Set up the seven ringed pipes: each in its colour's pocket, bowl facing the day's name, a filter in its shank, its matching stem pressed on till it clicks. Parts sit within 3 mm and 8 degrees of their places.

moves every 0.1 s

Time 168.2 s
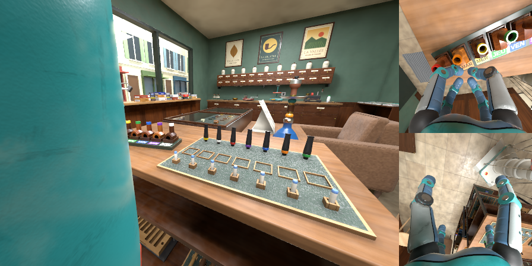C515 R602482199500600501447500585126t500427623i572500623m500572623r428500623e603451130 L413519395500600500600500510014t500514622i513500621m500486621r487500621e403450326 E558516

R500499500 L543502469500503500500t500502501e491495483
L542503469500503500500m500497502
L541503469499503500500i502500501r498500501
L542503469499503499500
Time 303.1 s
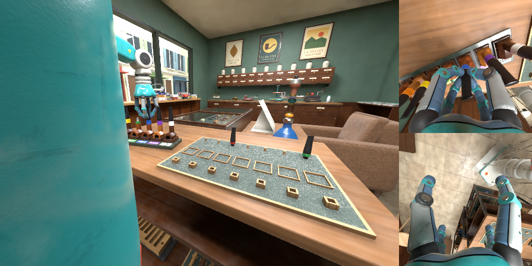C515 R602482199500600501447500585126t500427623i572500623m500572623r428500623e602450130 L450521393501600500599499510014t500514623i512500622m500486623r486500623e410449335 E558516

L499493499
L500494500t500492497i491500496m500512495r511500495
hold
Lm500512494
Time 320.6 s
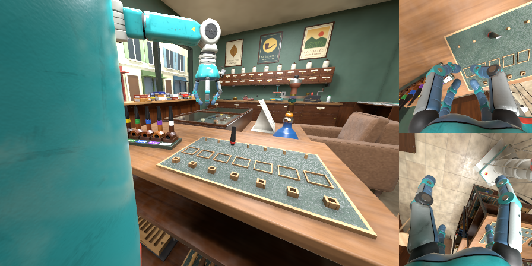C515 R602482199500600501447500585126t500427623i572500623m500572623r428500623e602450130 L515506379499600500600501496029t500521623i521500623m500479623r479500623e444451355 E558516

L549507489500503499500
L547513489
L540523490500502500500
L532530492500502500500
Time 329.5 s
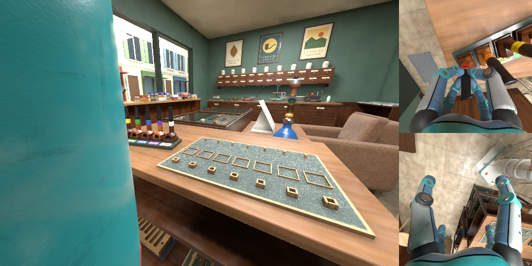C515 R602482199500600501447499585126t500427623i572500623m500572623r428500623e602450130 L397521406500600501600500509014t500514623i513500622m500486623r486500622e408455336 E558516

L499511500i486501492m499514492r513501493
L499511500m500515492
hold
L498508499
L498504499
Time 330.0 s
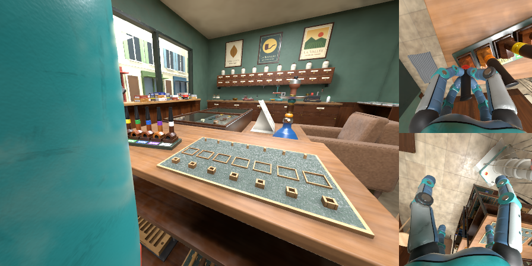C515 R602482199500600501447499585126t500427623i572500623m500572623r428500623e602450130 L397521407500600501600500509014t500513622i513500622m500486622r486500621e409455336 E558516

L498499499
L499494499
L499493499
hold
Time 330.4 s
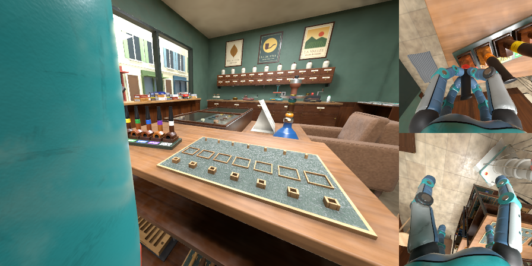C515 R602482199500600501447500585126t500427623i572500623m500572623r428500623e603450130 L397520406500600500600500509014t500514623i513500622m500486623r486500622e408454335 E558516

hold
hold
L499502500
L500505500t500493496i489500495m500512494r510500495
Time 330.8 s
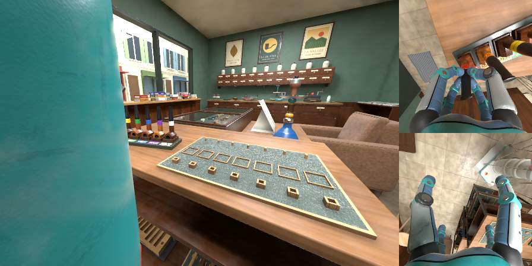C515 R602482199500600501447500585126t500427623i572500623m500572623r428500623e602450130 L397520406500600500600500509014t500514623i513500622m500486623r486500622e408454335 E558516

L500504500t500497499i496500499m500504499r504500499
Lt500501500i501500500m500499500r499500500
Lt500502500i502500500m500498500r498500500
Lt500503500i503500500m500497500r497500500
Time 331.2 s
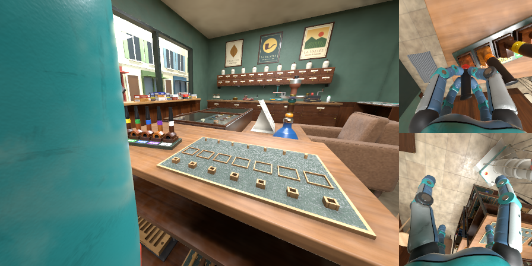C515 R602482199500600501447500585126t500427623i572500623m500572623r428500623e602450130 L397521406500600500600500509017t500515623i515500623m500485623r484500622e409454335 E558516

Lt500503500m500497500r497500500
Li502500500
Li502500500m500498500r499500500
L500497500t500501500i502500500
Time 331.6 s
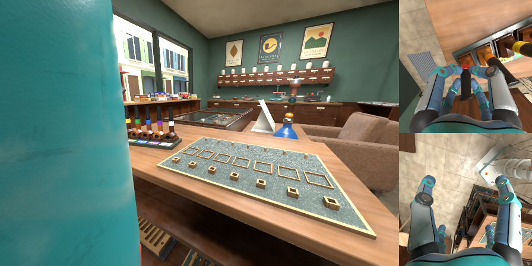C515 R602482199500600501447500585126t500427623i572500623m500572623r428500623e602450130 L397521406500600500600500509023t500518623i517500623m500482623r482500622e409454335 E558516

L500489500t500501500i502500500m500499500r499500501
L499478499i502500500m500499500e497498496
L499467499t500501500e497498496
L501462498t500505500i505500500m500495500r496500500
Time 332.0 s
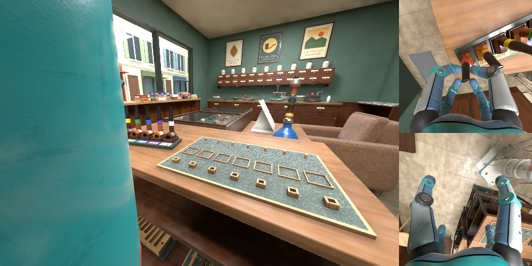C515 R602482199500600501447500585126t500427623i572500623m500572623r428500623e603450130 L397511406500600501600500509025t500519623i519500623m500481623r481500623e408454334 E558516

L506464493t500508500i508500500m500492500r493500500
L512468485m500493500r493500500
L519473476
L525478470t500501500
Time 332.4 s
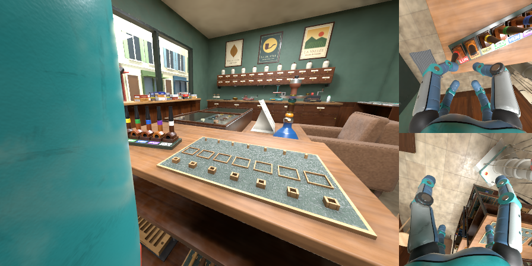C515 R602482199500600501447500585126t500427623i572500623m500572623r428500623e603450130 L404498398500600501600500509040t500527623i526500623m500474623r474500623e404450327 E558516

L528482468e483496473
L529484467e485499474
L529486467
L527489468
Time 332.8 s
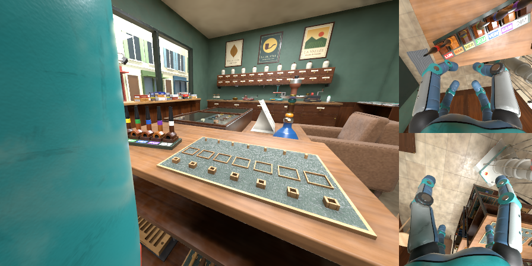C515 R602482199500600501447500585126t500427623i572500623m500572623r428500623e603450130 L416492384500600501600500509040t500527623i527500623m500473623r473500623e397448316 E558516

L521495475
L514501484
L507502493
hold
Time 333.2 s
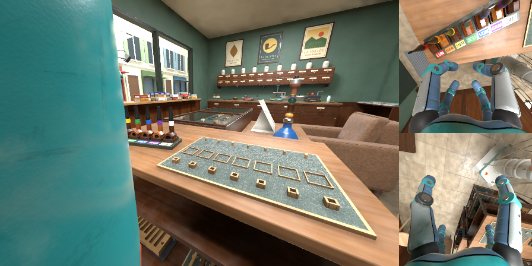C515 R602482199500600501447500585126t500427623i572500623m500572623r428500623e602450130 L422492378500600501600500509040t500527623i527500623m500473623r473500623e395447311 E558516

L500499499
hold
hold
hold
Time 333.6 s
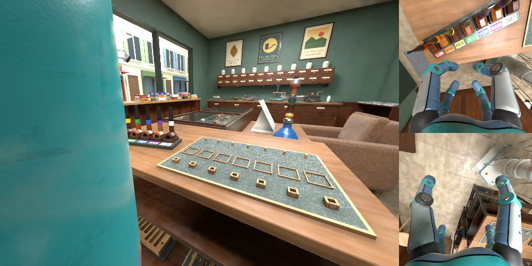C515 R602482199500600501447500585126t500427623i572500623m500572623r428500623e602450130 L422492378500600501600500509040t500527623i527500623m500473623r473500623e395447311 E558516

hold
hold
hold
hold
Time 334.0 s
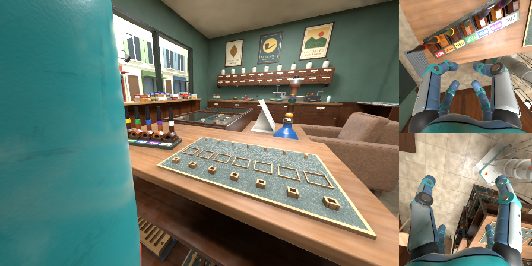C515 R602482199500600501447500585126t500427623i572500623m500572623r428500623e602450130 L422492378500600501600500509040t500527623i527500623m500473623r473500623e395447311 E558516

done
